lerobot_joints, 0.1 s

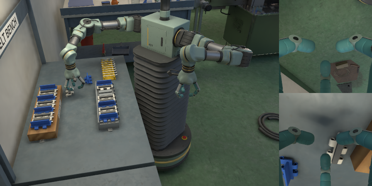R joints 98 27 -114 66 -101 89 -119, 617 -232 64, -1 -1 -100, 61 -79 0, 38, tips 0 -27 133, 23 13 133, -23 13 133. L joints 123 79 -108 119 -121 124 -129, 360 419 192, 0 0 -100, -58 -81 -1, 36, tips 0 26 132, 23 -13 132, -22 -13 132. Torso joints 368. Base. Camera 1266 961 942, -59 -56 -58, -69 73 -1
{"right_j1.pos": 98.2, "right_j2.pos": 27.4, "right_j3.pos": -114.2, "right_j4.pos": 65.6, "right_j5.pos": -101.0, "right_j6.pos": 89.4, "right_j7.pos": -119.4, "right_grip.pos": 27, "right_thumb_x.pos": 0.0, "right_thumb_y.pos": -27.3, "right_thumb_z.pos": 132.7, "right_index_x.pos": 23.2, "right_index_y.pos": 13.2, "right_index_z.pos": 132.8, "right_middle_x.pos": -23.1, "right_middle_y.pos": 13.4, "right_middle_z.pos": 132.6, "left_j1.pos": 122.9, "left_j2.pos": 79.1, "left_j3.pos": -107.9, "left_j4.pos": 119.1, "left_j5.pos": -121.2, "left_j6.pos": 123.6, "left_j7.pos": -128.7, "left_grip.pos": 25, "left_thumb_x.pos": 0.0, "left_thumb_y.pos": 25.9, "left_thumb_z.pos": 132.2, "left_index_x.pos": 22.5, "left_index_y.pos": -13.0, "left_index_z.pos": 132.2, "left_middle_x.pos": -22.3, "left_middle_y.pos": -13.2, "left_middle_z.pos": 132.4, "t1.pos": 368.4, "forward.pos": 0.0, "left.pos": 0.0, "turn_left.pos": 0.0}

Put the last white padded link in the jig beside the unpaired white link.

{"right_j1.pos": 97.0, "right_j2.pos": 31.0, "right_j3.pos": -115.6, "right_j4.pos": 60.6, "right_j5.pos": -99.3, "right_j6.pos": 88.3, "right_j7.pos": -143.6, "right_grip.pos": 27, "right_thumb_x.pos": 0.0, "right_thumb_y.pos": -27.2, "right_thumb_z.pos": 132.7, "right_index_x.pos": 23.5, "right_index_y.pos": 13.3, "right_index_z.pos": 133.0, "right_middle_x.pos": -23.2, "right_middle_y.pos": 13.4, "right_middle_z.pos": 132.6, "left_j1.pos": 122.9, "left_j2.pos": 79.2, "left_j3.pos": -108.0, "left_j4.pos": 119.1, "left_j5.pos": -121.2, "left_j6.pos": 123.6, "left_j7.pos": -128.7, "left_grip.pos": 25, "left_thumb_x.pos": 0.0, "left_thumb_y.pos": 26.6, "left_thumb_z.pos": 132.2, "left_index_x.pos": 22.8, "left_index_y.pos": -13.1, "left_index_z.pos": 132.3, "left_middle_x.pos": -21.9, "left_middle_y.pos": -13.5, "left_middle_z.pos": 132.6, "t1.pos": 368.4, "forward.pos": 0.1, "left.pos": 0.2, "turn_left.pos": 0.0}
